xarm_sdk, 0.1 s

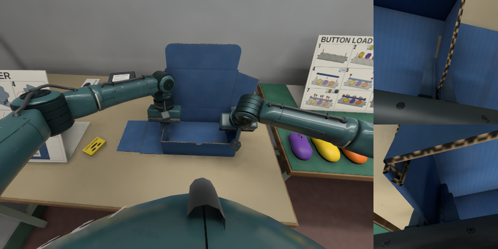R 516 -125 38, 42 1 -91, -3 100 0, 15. L 487 115 17, -27 -1 -96, -1 100 -1, 3. Base. Head 5 48. Camera 104 6 514, 67 5 -74, 8 -100 0
right.set_servo_cartesian([516.2, -124.7, 37.6, -180.0, 24.7, -178.0])
right.set_gripper_position(115)
left.set_servo_cartesian([487.4, 114.9, 17.0, -179.6, -15.6, -179.6])
left.set_gripper_position(21)
base.move(0.0, 0.0, 0.0)
head.move(4.6, 48.1)

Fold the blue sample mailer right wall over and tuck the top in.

right.set_servo_cartesian([519.2, -125.5, 37.6, -179.9, 24.9, -177.9])
right.set_gripper_position(96)
left.set_servo_cartesian([483.7, 114.5, -0.6, -179.8, -17.1, -180.3])
left.set_gripper_position(31)
base.move(0.0, -0.1, 0.0)
head.move(4.5, 48.1)
